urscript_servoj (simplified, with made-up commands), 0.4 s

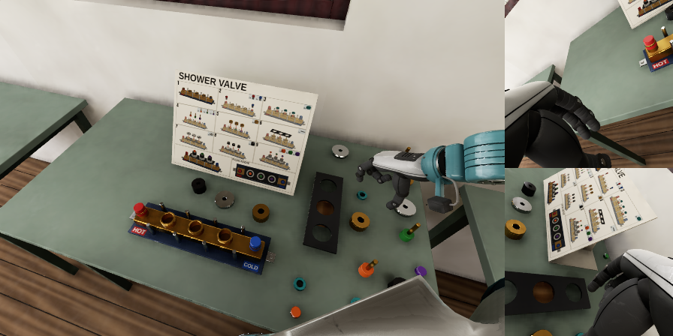R joints 23 109 -57 136 36 -23 58, 316 -385 174, 0 0 -100, 97 23 0, 47, tips 16 4 124, 16 89 124, 6 44 74. L joints -24 52 28 132 55 -72 10, 346 393 179, 0 0 -100, -99 15 0, 29, tips 15 -25 124, 24 -69 125, 7 -69 126. Torso joints 409. Base. Head -19 50. Camera 110 -24 621, 61 -20 -77, -32 -95 0
right: servoj([0.4023, 1.9028, -0.9954, 2.3665, 0.6262, -0.3986, 1.0149])
right: rq_move(130)
right: set_thumb([0.016, 0.004, 0.124])
right: set_index([0.016, 0.089, 0.124])
right: set_middle([0.006, 0.044, 0.074])
left: servoj([-0.4184, 0.9019, 0.4943, 2.3019, 0.9526, -1.2567, 0.1789])
left: rq_move(177)
left: set_thumb([0.015, -0.025, 0.124])
left: set_index([0.024, -0.069, 0.125])
left: set_middle([0.007, -0.069, 0.126])
set_torso([0.409])
set_base([0.000, 0.000, 0.0000])
set_head([-0.3243, 0.8731])

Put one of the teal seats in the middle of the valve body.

right: servoj([0.2986, 1.7853, -0.9884, 2.4120, 0.5301, -0.3723, 0.8182])
right: rq_move(184)
right: set_thumb([0.016, 0.017, 0.106])
right: set_index([0.016, 0.075, 0.108])
right: set_middle([0.006, 0.044, 0.075])
set_base([0.000, 0.000, 0.0004])
